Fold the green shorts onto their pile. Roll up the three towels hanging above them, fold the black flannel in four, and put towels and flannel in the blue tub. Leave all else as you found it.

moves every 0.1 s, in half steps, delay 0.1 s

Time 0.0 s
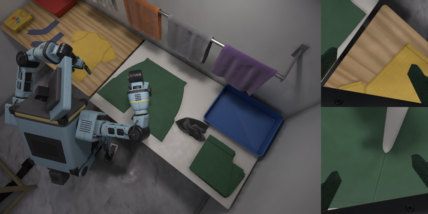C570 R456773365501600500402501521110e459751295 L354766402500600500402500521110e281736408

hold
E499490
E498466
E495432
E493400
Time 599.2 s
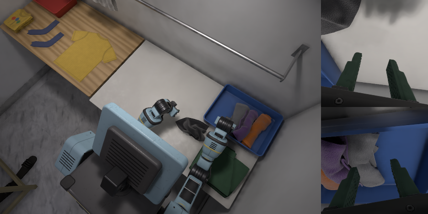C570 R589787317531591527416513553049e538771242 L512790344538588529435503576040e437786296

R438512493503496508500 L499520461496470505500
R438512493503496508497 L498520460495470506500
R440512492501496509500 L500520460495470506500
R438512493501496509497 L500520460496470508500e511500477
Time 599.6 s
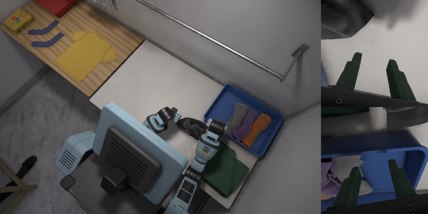C570 R574790316525592530414506551043e530779239 L512795335526591533418503557040e441788286

R438512493503496508500 L499520461498470507500e505500489
R444512494503496508500 L498518464496472505500e502500496
R465506496502498506500 L498512477497482502500e503500498
R489502498
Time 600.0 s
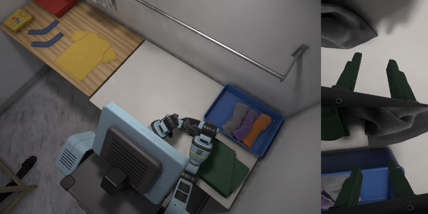C570 R562793315519593533412501548040e524783237 L512799327515592535408500539040e442788284

hold
hold
R501518509498504501500 L513516501498504501497e498496514
R503536518498508501496 L524530502497506502496e498494524
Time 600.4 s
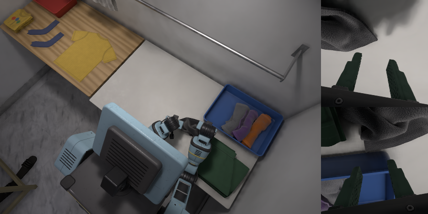C570 R561793315518593533412500548040e524784237 L512799326514593535407500537040e442788284

R504544522497508502500 L528536504497508502500e500494517
R504542519496508501497 L527536503497508500500e505496506
R504540519497510500500 L528532502497508500500
R504542519498510501500 L526532501497508500500
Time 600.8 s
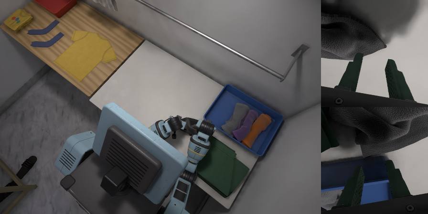C570 R562801319519594530415500553034e522783238 L517806327515593533409500542036e442787287

R503536515 L516528501
R504530509 L506524501500502500500
R504528505 L503520500
R502528503 L502518499
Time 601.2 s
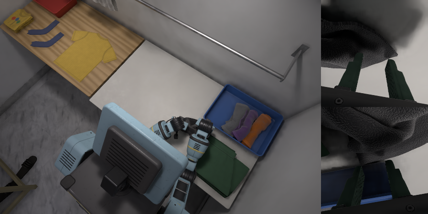C570 R563810322519594528418500557034e522782239 L521813327516594531411500545036e443786287

R504530505 L502518499
R504528505 L501518502
R502516503 L501512502
R500506500
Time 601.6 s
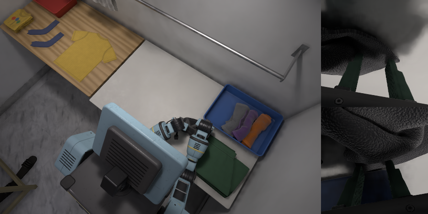C570 R564816323519594528418500557034e522783239 L521816327516594531411500545036e442787287

L500498500500500500497
hold
hold
hold
hold
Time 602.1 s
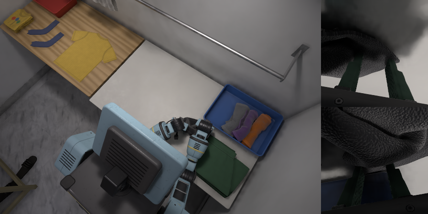C570 R564816323519594528418500557034e521783239 L521817327515594531411500545036e442787287

hold
hold
hold
R500504500 L500504500
R500510500 L500508500
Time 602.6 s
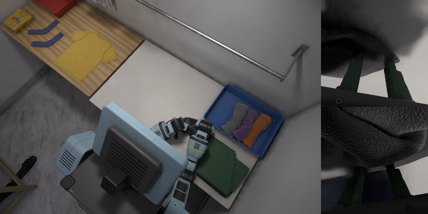C570 R564817323519594528418500557034e521783239 L522817327516594531411500545033e442787287

R500512500 L500512500
R500510500 L500510500
R500508500
R500508500
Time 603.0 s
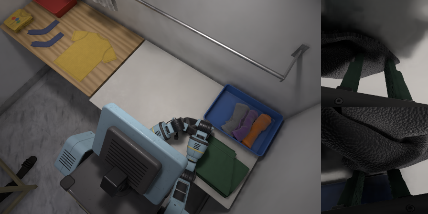C570 R564818323520594528418500557034e521783238 L522818327516594531411500545033e442787286

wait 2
R498508501498500501496 L500508500498500501497
L502508499498500501494
R497508502500500500497 L502508499
R497508502500500500494 L503508498498500501497
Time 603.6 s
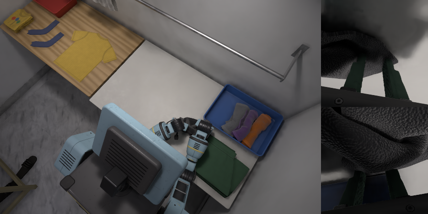C570 R563818323520594528418500557030e521783239 L522818327516594531411500545027e442787286

R497508502
R497508502498500501497 L503508498498500501497
R495508504
R495508504498500501497 L502508499500500500497
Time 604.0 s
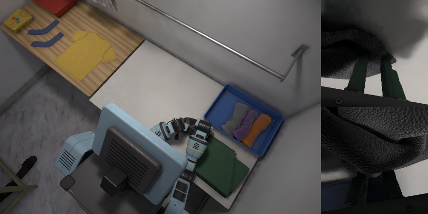C570 R563818323520594528418500557022e521783239 L522818326516594531411500545021e443787286

L504508499
R497508502501500502497 L504508499498500501497
R495508504
R495508504498498501497 L502508499500500500497
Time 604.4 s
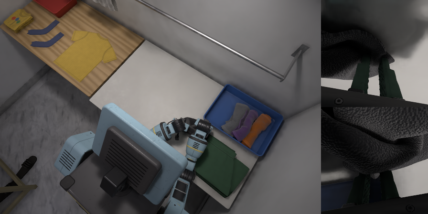C570 R562818324520594528418500557016e521783239 L523818326516594531411500545015e444786286

R495508504498498501500 L503508498500500500500
R497508502500500500496 L503508498498500501496
R492508503 L506508498e502496506
R491508504498500501497 L508508497498500501497e500496510
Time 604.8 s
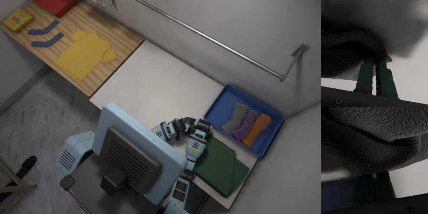C570 R562818324520594528418500557008e520783239 L524818326515594531411500545007e444786286

Le498498507
L502508499
hold
R498508501500500500497
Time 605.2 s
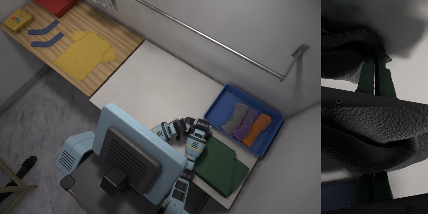C570 R561818325520594528418500557004e520782240 L525818325515594531411500545004e444785287

hold
hold
R500508500500500503504
hold
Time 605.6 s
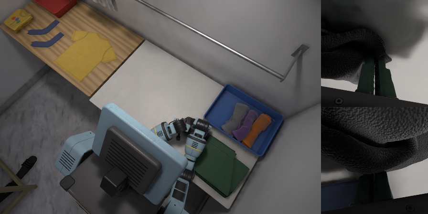C570 R561818325520594528418500557004e520783240 L525818325515594531411500545004e444785287

hold
hold
R494492499 L491494509500508500500
R487478499 L483480517500516500500
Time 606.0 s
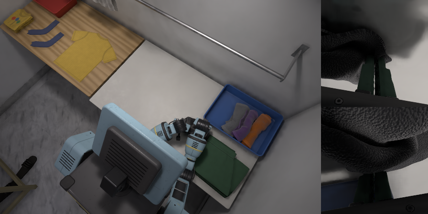C570 R561818325519594528418500557004e520783240 L525818325515594531411500546004e444785287

R484468499 L478468524499518498500
R484466499 L479464523499518498500
R484466499 L481466521500518500500
R486464501 L481466524501520502500
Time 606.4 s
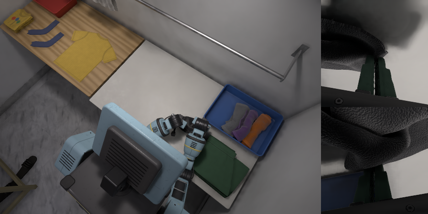C570 R557811325519594528418500557004e519782240 L520811330520594528418500557004e440786292

R484464505504500495500 L481464529504522499500
R481462511509500491500 L480462534509522496500
R479460515511500492500 L480460537511524495500
R481458514511500492500 L480460537514524495500
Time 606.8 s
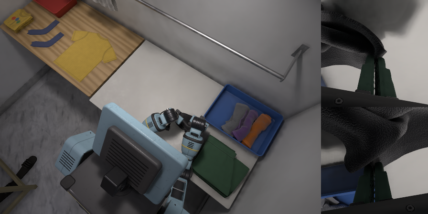C570 R553803326523592532418501557004e517782241 L516803337526592529428499569004e436786298

R481460514511500492500 L483460537514524495500
R481460514511500492500 L483460537514524495500
R482460516511500492500e504498502 L480458537512524493500
R480460517511500492500e516496501 L480460537511524495500
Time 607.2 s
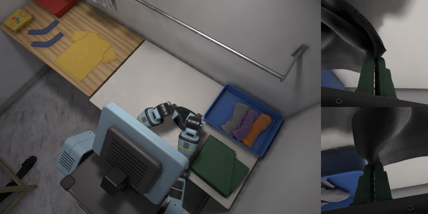C570 R549794329528587540418501557004e514782242 L512794345536588533442493581004e430785305

R479458515511500492500e510496503 L482460536512524496500
R481458514511498492500 L484458536514524495500
R485452516515498489500 L488452534518520494500
R491444519518500487500 L494444532521516492500
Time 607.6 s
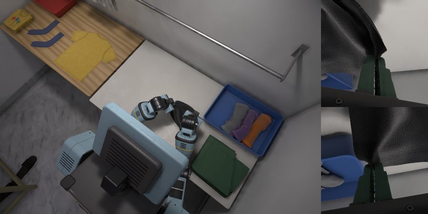C570 R545785333534581547418501557004e515782242 L508785353545583534456487589004e424783312

R495440521519502486500 L500440530525514489500
R495442521521500485500 L500440530526514491500
R496442518521500485500 L498442531524514492500
R496442518521500485500 L500440530524514492500
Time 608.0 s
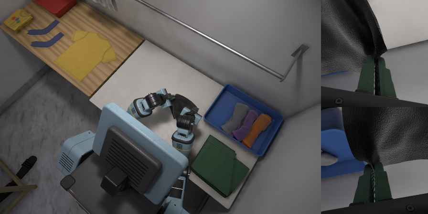C570 R543772337542569558418502557004e515781244 L508772359554572543464474590004e420781317

R494440519521500485500 L500440530526514491500
R494440519521500485500 L498442528526512491500
R494440519519500486500 L498440528525512489500
R495444516518500487500 L499444526523512491500
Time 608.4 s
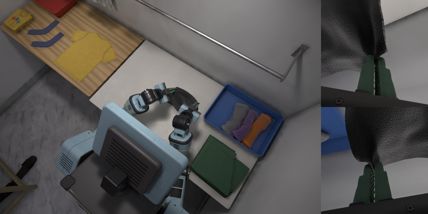C570 R542757342550553569418502558004e515779246 L508757366564558550471458586004e416776323

R495464511513500491500 L500466517514508495500
L500488507506504498500
hold
hold
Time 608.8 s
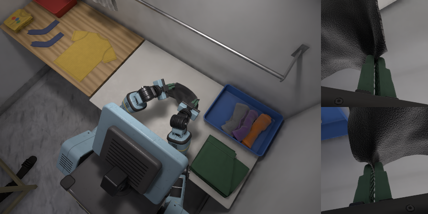C570 R541753343552547572418502558004e515779246 L508753368568553551473453584004e414775325

hold
hold
hold
hold
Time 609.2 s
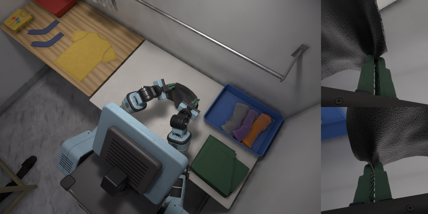C570 R541753343552547572418502558004e515779246 L508753368568553551473453584004e414775325

hold
hold
hold
hold
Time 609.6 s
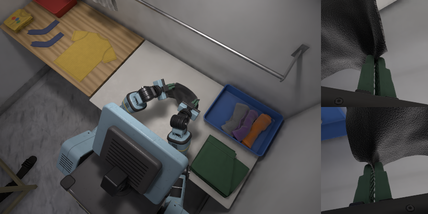C570 R542753343552547572418502558004e515779246 L508753368568553551473453584004e414775325

hold
hold
hold
hold
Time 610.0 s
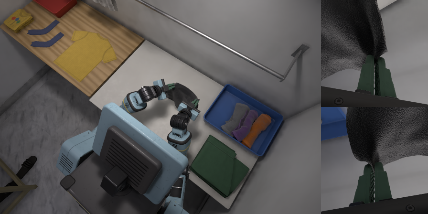C570 R542753343552547572418502558004e515779246 L508753368568553551473453584004e415775325

hold
hold
hold
hold
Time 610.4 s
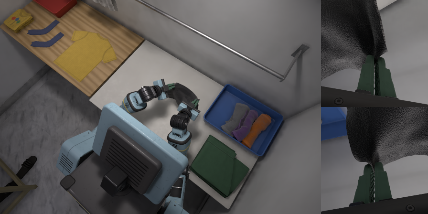C570 R542753343552547572418502558004e515779246 L508753368568553551473453584004e415775325

hold
hold
hold
hold
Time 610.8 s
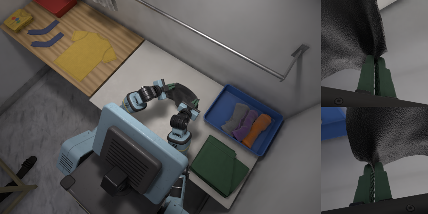C570 R542753343552547572418502558004e515779246 L508753368568553551473453584004e415775325

hold
hold
hold
hold
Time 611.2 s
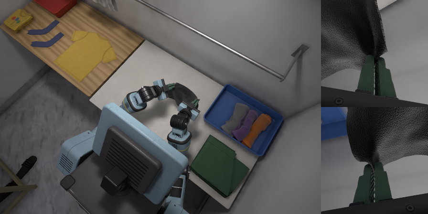C570 R542753343552547572418502558004e515779246 L508753368568553551473453584004e415775325

hold
hold
hold
hold
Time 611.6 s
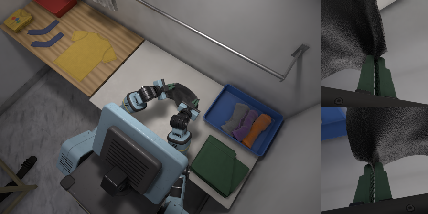C570 R542753343552547572418502558004e515779246 L508753368568553551473453584004e414775325

hold
hold
hold
hold
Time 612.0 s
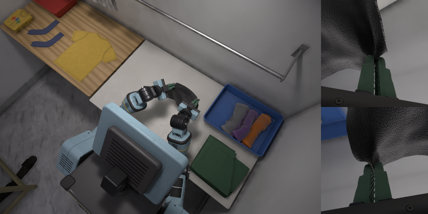C570 R542753343552547572418502558004e515779246 L508753368568553551473453584004e414775325

hold
hold
hold
hold
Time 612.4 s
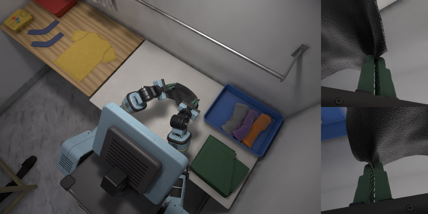C570 R542753343552547572418502558004e515779246 L508753368568553551473453584004e414775325

hold
hold
R513500518 L509500519
R526502536e531476515 L520502537
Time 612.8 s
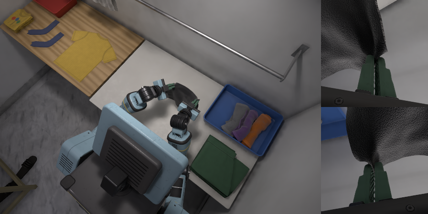C570 R542753343552547572418502558004e515779246 L508753369568553551473453584004e414775325

R532504544e545470514 L525504548
R532506541e535472514 L527504547
R530502540 L523502545
R530502540 L523502545
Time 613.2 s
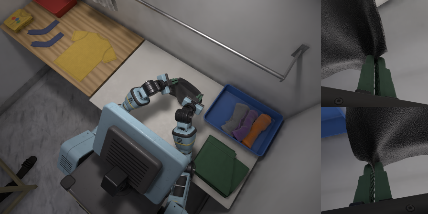C570 R549754352552547571419502558004e522773249 L513753379568553551473454584004e418771327

R530502540 L523504545
R526506536 L521504539
R504514505498498501500 L501514509498500501500
R480524473 L478524474
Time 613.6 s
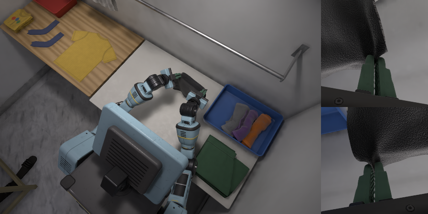C570 R555755360552547571418502558004e524767253 L518754387568553551473454585004e423767329

R470528455498500501500 L467530458500500503500
R469530454 L467530455500500503500
R470530455496502501500 L468530456497500502500
R471532457 L469532458497500502500
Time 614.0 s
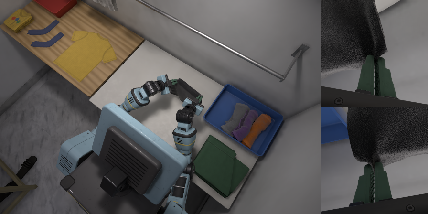C570 R548761351551549571418502557004e521775248 L511761378567555550474454585004e417773326

R469528458497500502500 L469528458497500502500
R469528458495500504500e492528471 L468528456495500504500
R471524457495500504500 L469524458495500504500
R471526457494500505500 L470526460495500504500
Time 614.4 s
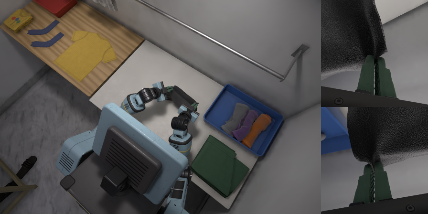C570 R541767342550552569418502558004e518782241 L504767369566558548474457586004e409779322

R472526458 L469526458495500504500
R470526460495500504500 L469526458496500505500
R469526458495500504500 L469526458496500505500
R470524460494500502500 L470526460494500505500
